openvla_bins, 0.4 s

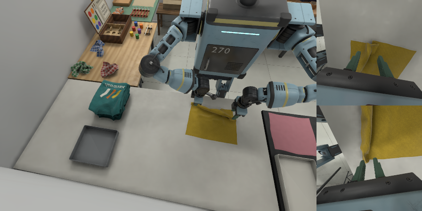R 252 -23 1025, 4 42 91, -19 89 -41, 24. L 479 54 971, 2 51 86, -18 85 -50, 49. Base. Camera 1741, -3 -52 -86

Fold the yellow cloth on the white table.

129 142 157 128 128 128 55 130 144 157 128 128 128 114 128 128 128
